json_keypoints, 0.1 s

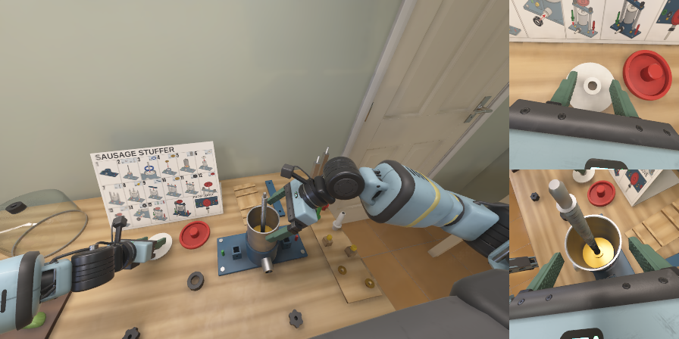R 433 -118 964, 18 64 -75, 96 -27 0, 107. L 527 258 808, 64 -17 -75, -25 -97 0, 54. Base. Head -12 40. Camera 178 -17 1362, 75 -16 -64, -21 -98 0
{"right": {"points": [412.3, -194.1, 1054.2, 372.3, -100.7, 964.2, 494.3, -134.4, 964.1]}, "left": {"points": [450.0, 278.5, 897.6, 518.0, 222.7, 808.0, 536.5, 294.0, 808.0]}, "base": [0.0, 0.0, 0.000], "head": [-0.208, 0.697]}

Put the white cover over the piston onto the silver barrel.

{"right": {"points": [411.5, -212.0, 1090.8, 375.1, -117.5, 1000.5, 495.1, -157.7, 998.7]}, "left": {"points": [449.7, 278.8, 880.8, 517.7, 223.0, 791.3, 536.3, 294.3, 791.3]}, "base": [-0.2, 0.2, 0.000], "head": [-0.210, 0.696]}
